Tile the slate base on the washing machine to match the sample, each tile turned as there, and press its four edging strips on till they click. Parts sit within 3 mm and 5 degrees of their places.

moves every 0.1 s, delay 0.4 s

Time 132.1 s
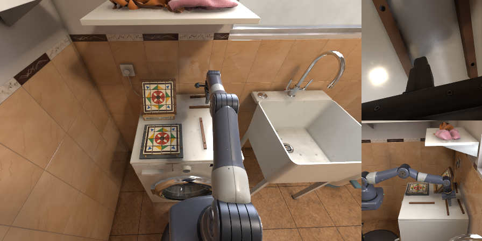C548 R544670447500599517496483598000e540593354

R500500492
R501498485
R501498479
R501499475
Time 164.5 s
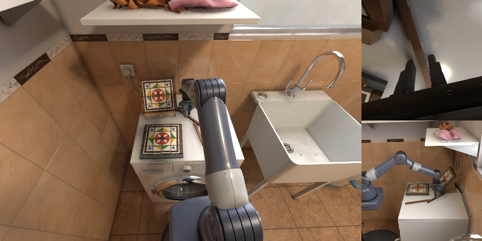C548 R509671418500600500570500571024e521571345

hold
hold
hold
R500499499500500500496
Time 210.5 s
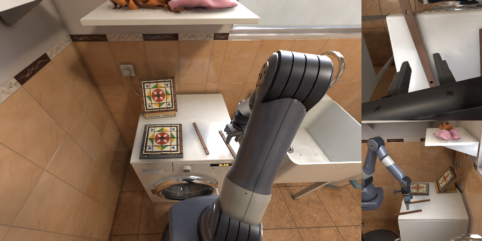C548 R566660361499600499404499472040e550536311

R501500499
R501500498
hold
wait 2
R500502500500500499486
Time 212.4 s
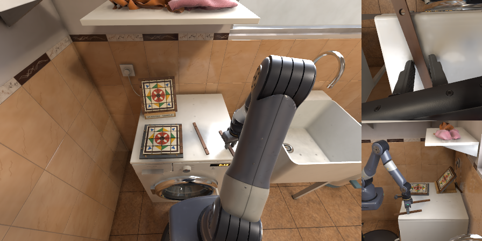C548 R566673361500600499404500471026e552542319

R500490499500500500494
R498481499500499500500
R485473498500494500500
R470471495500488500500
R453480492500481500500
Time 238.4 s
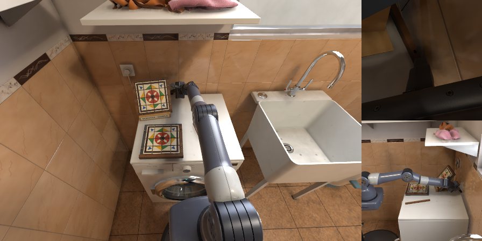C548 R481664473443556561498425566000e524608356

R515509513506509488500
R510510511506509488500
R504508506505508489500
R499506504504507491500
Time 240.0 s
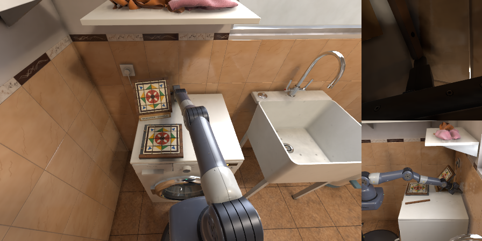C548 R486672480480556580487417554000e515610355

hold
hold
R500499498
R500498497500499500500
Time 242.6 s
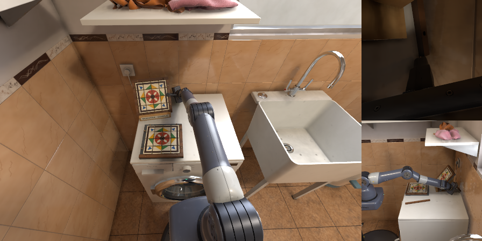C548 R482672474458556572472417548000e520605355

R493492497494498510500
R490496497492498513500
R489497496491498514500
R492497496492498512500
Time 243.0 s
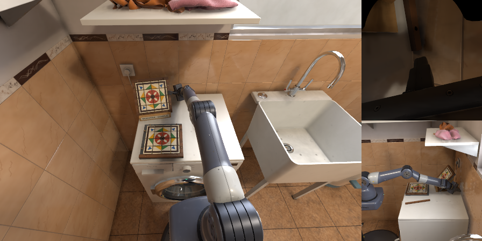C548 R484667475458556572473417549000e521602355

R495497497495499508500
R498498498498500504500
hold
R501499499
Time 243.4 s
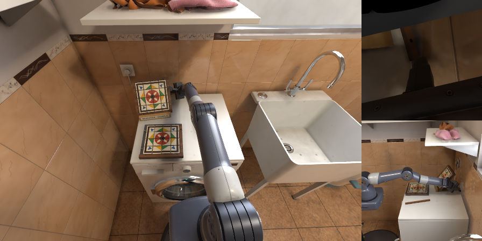C548 R480665474446556564485420558000e523607356

hold
hold
hold
R500498499e500505500
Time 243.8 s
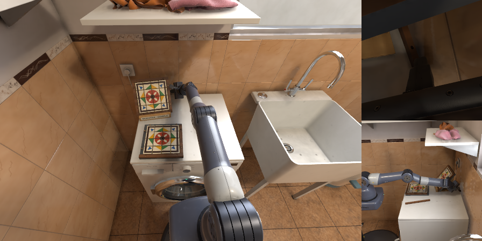C548 R479665473442554561491422562000e523610356

hold
Re500504499
hold
hold
Re501506499
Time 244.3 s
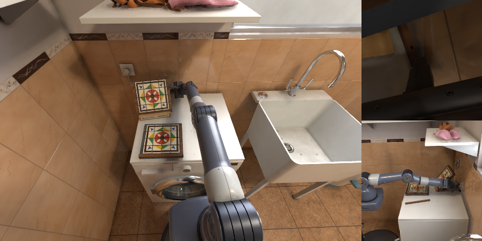C548 R479662473442554560491422562000e524609356

Re501508499
Re501508499
R501499499e501505500
Re500508499
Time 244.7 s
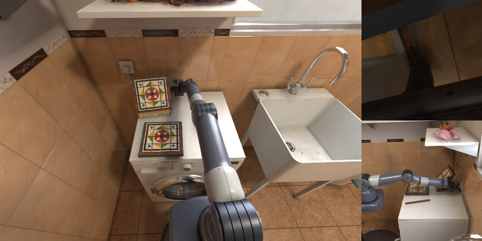C548 R479659473442554561491422561000e524606356

Re500509498
Re500509498
Re500512498
Re500511499
Re500509499
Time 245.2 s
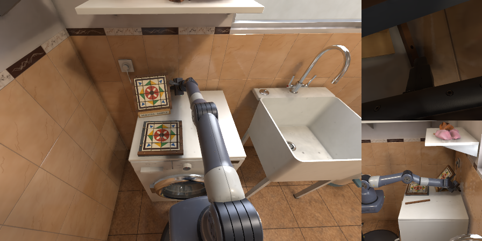C548 R479656473442554561491422562000e524604356

Re500507499
Re500514499
R500500499e500509499
Re500511499
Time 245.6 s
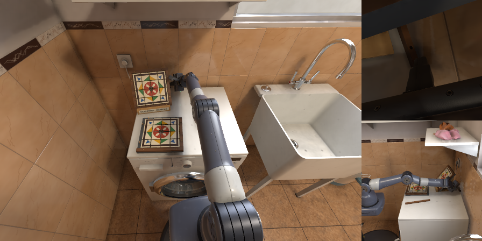C548 R479649473442554561491422561000e524600355

hold
hold
hold
hold
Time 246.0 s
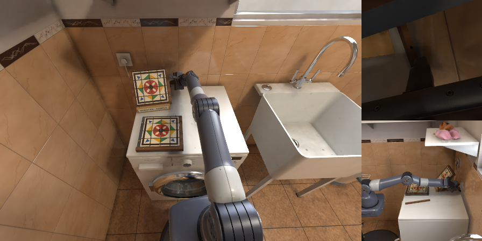C548 R479645473442554561491422561000e524598355

hold
hold
R500500499501499499500
R500500499502498498500
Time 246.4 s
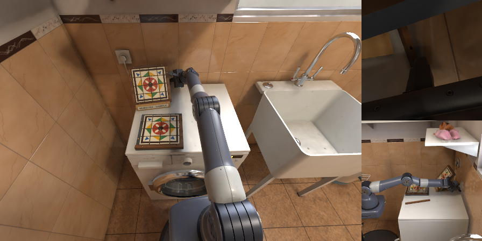C548 R479642473442554561491422561000e524596355

R499500500504497497500
R497500501506496495500
R496501501507496494500
R497501502508495494500
R497500502508495494500
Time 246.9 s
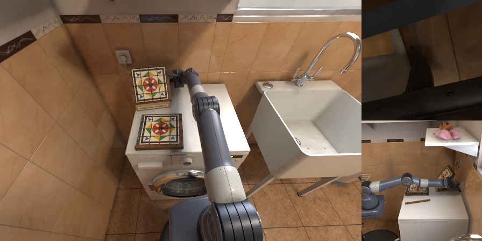C548 R479642473442554560489421560000e524597355

R496501501508495494500
R496501501508495495500
R497501501508495495500
R496501501509494495500
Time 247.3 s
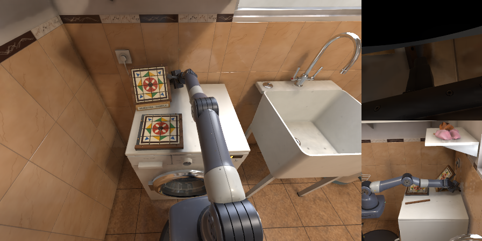C548 R477643474442553562479417551000e523598355

R496501501509494495500
R496501501508495495500
R497499501507495496500
R497499500506496497500
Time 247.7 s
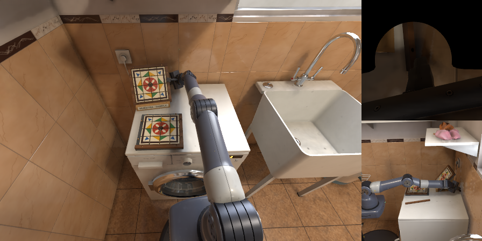C548 R475644475442550564468413539000e522600355

R499500500504498498500
hold
hold
hold
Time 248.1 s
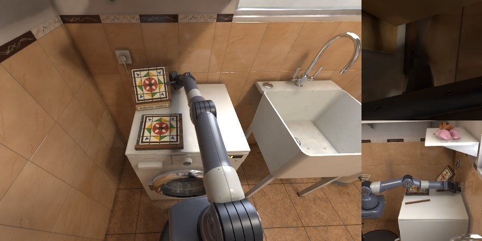C548 R473644476440546565459412525000e522603355

R498501498
R495502497
R494502497
R496501498
R499502499
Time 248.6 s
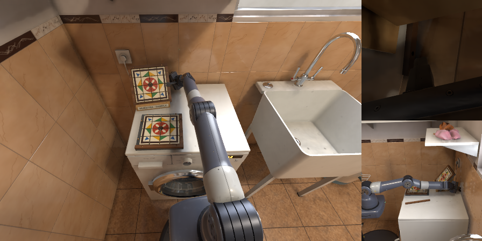C548 R473644476439545565457412521000e521603355

R500502499
R501503499
R501504499
hold
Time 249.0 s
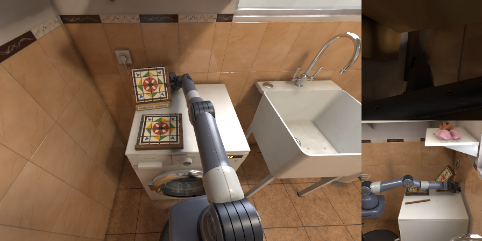C548 R471646476439545565457412521000e520603355

hold
R503504499
R506504499
R509504499
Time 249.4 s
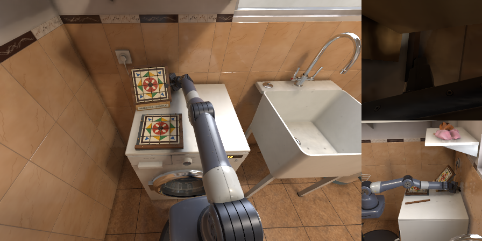C548 R470646476439545566458412521000e520604356

R510504499
R505504498
hold
hold
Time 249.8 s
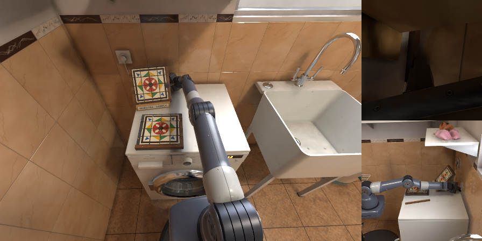C548 R472646476439544566458412520000e520604356

R505504498
R507504498498501499500
R509504497497502499500
R510504497497503499500
R514504496496503498500
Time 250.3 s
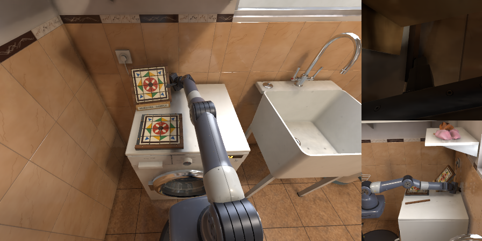C548 R473646476439544566458412520000e521603356

R514504496495503498500
R515504497495504499500
R517504497496504499500
R518504497496504499500
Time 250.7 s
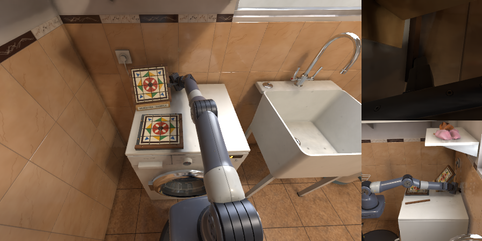C548 R476646476441546566458412523000e522600355

R520504497496505499500
R522504497496505499500
R524505497496506499500
R525505497496506499500
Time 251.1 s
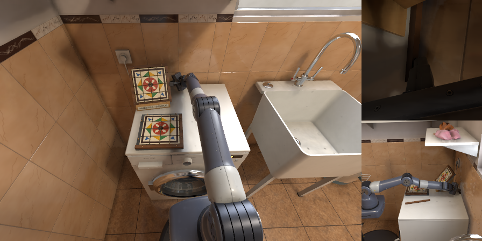C548 R481646475445550566459414530000e524596355

R526505497496506500500
R526505498496506500500
R527505498496506499500
R528505497497505499500
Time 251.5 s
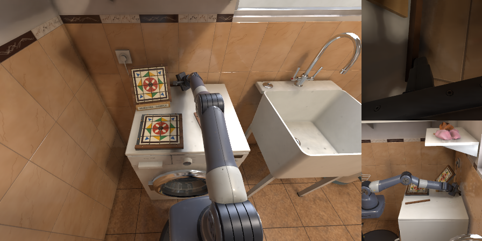C548 R490646475450553568461416537000e527591354

R529505497497505499500
R530505497497505499500
R530505497497505499500
R526505497498504499500
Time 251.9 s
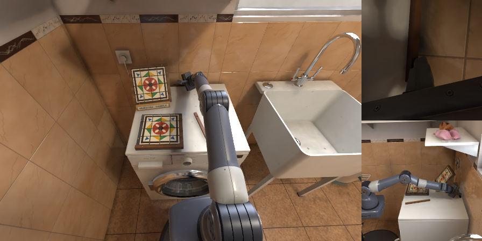C548 R500646475455556569465417544000e530588353

R523505497498504499500
R517505497498503499500
R511505498
R506505498
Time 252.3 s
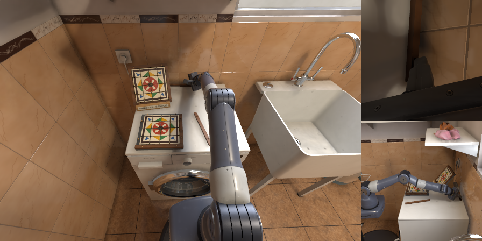C548 R511646474460558571468419548000e535585353

R504505498
hold
hold
R507505496498502499500
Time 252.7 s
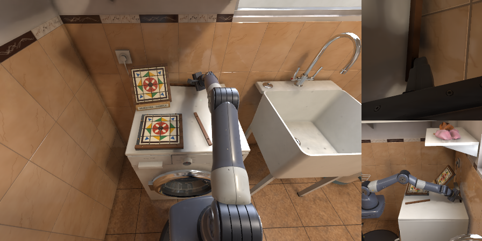C548 R517646474462559572469419550000e537584352

R511505494497503499500
R515505491496503499500
R519505488495504498500
R523505484494506498500
R525505482493506498500
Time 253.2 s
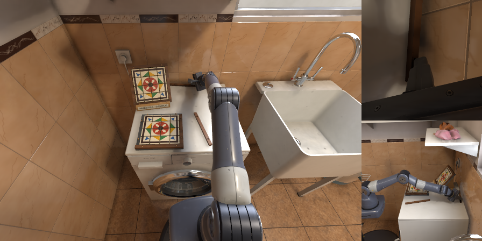C548 R518646474463559572470419551000e538583352

R525505479493506498500
R523506476493506498500
R521506471492506498500
R519506467491506497500
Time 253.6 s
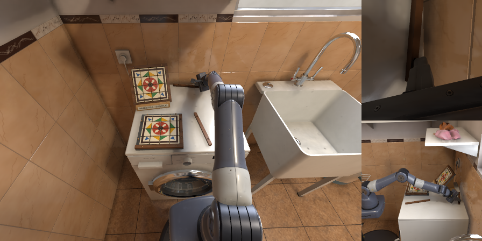C548 R525647470469564571472423557000e540578350

R519506465490506497500
R518506465490506498500
R518506464490506498500
R518506463490506498500
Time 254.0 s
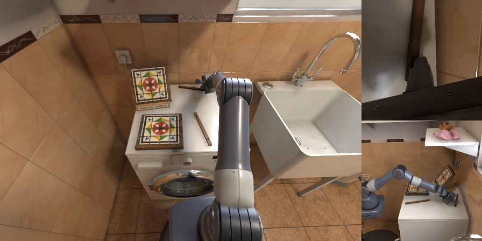C548 R535647461476570567476429566000e542569345

R518506463490506498500
R517506465490506498500
R515506468491505499500
R513505472492504499500
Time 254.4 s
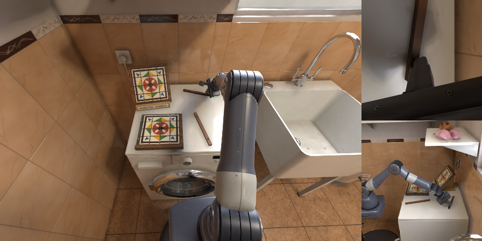C548 R542647447484579560480438576000e543560339

R509505480494503499500
R506504486496502499500
R504500491
R502495495498501500500
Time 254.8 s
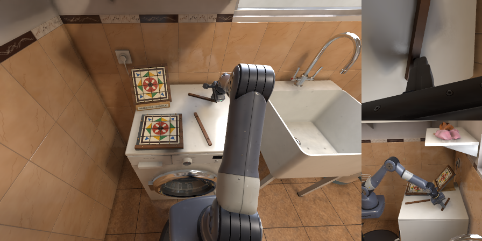C548 R549647434491585551486448584000e545552333

R500486499
R498480500498502500500
R491482502492508500500
R484486504485515500540
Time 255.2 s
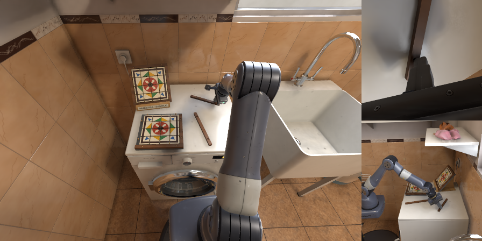C548 R552647428493588547488452587000e545550330

R480491506481520500500
R479496506480522501500
R478498506481522503500
R478498505482520504500
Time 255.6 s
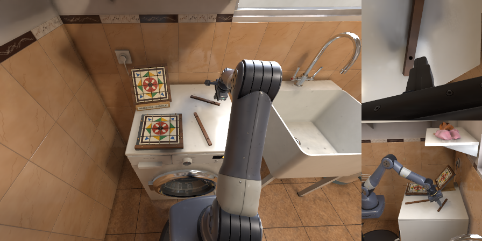C548 R550641429496591542493458590000e543549329

R483498502486515504500
R489499501491510503500
R495499500496505502500
hold
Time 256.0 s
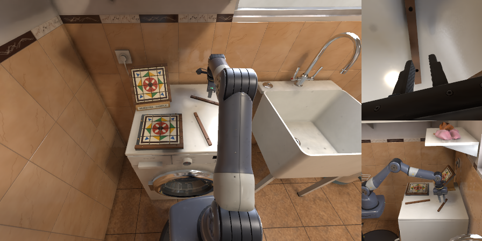C548 R542638431503599515523485596031e537561340

R500499499
hold
hold
hold
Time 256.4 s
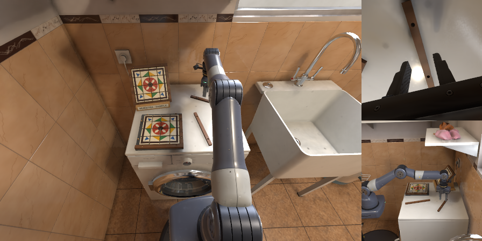C548 R536638432500600500539500592040e535573347

R501501499500500500486
R501504499
R502513499500501500500
R502521498
R502522498500501500500
R501517498501501500500
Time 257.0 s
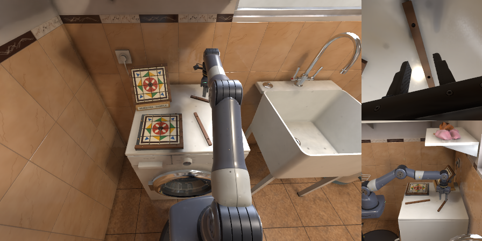C548 R536638432500600500539500592035e535573348

R500513499
R500508499
R500505499
R501501499500500500484
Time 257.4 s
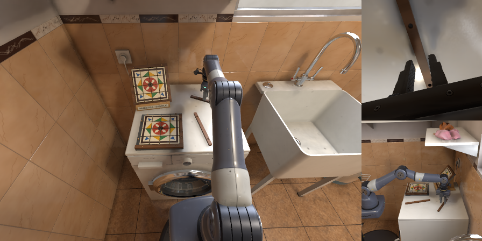C548 R537647432500600500540500592026e536575348

R500500499
hold
hold
R500498499
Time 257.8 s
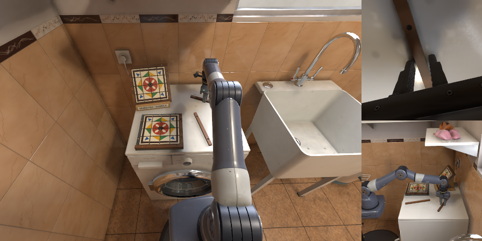C548 R537650432500600500541500591025e536575348

R500491499500500500494
R499482498
R493471492500503500500
R483466484500507500500
R470473473500511500500
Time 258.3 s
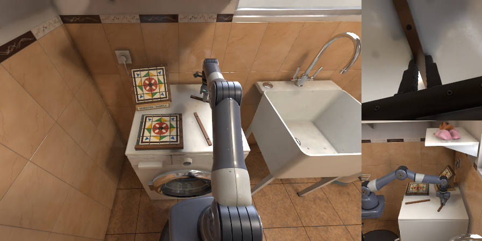C548 R537650432500600500541500591015e536575348

R461486464500514500500
R456491460500516500500
R456491460500517501500
R455492460499517501500
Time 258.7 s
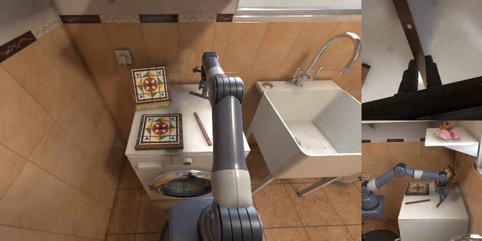C548 R533639428500600500545500589015e534567344

R456494462499516500500
R454496463499517500500
R452497464500517501500
R452498466500517501500
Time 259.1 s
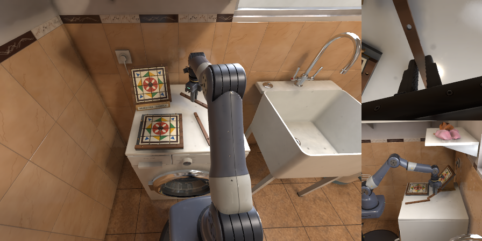C548 R515635412500600501565499576015e526551331

R451500467500517500500
R449503469500518500500
R449505471500518501500
R449506472500518501500
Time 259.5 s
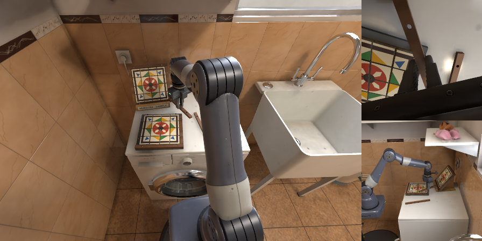C548 R494633396500600500582499557015e518543321

R448507472499518501500
R450508474499517501500
R455508476500516501500
R469510483500511500500
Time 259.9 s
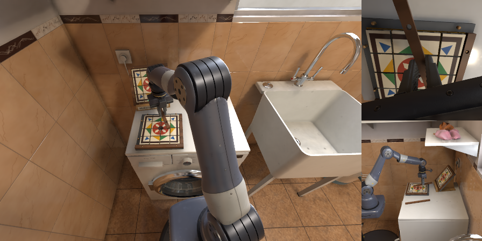C548 R472634383501600501594499534015e509541314

R485512492500505500500
R496508498500502501500
R500502499
hold
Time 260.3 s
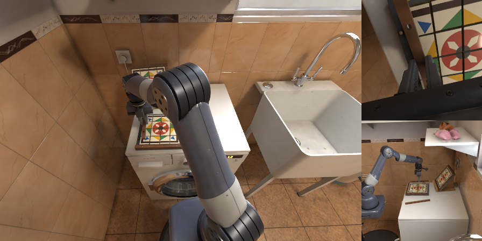C548 R451638372500600500600500509015e499543312

hold
R501502500
R501505500
R501506500
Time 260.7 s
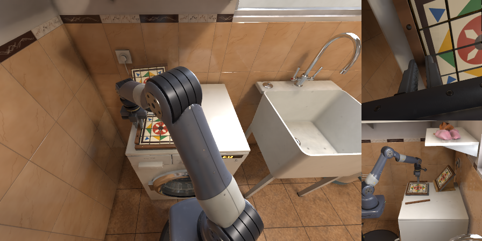C548 R447642370500600500600500504015e496545312

R501504500
R501503500
R501502500501500500510
R501502500501500500508
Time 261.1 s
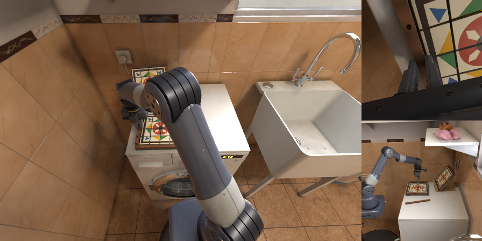C548 R446643370500600500600500504015e496546312

hold
R501499499
hold
hold
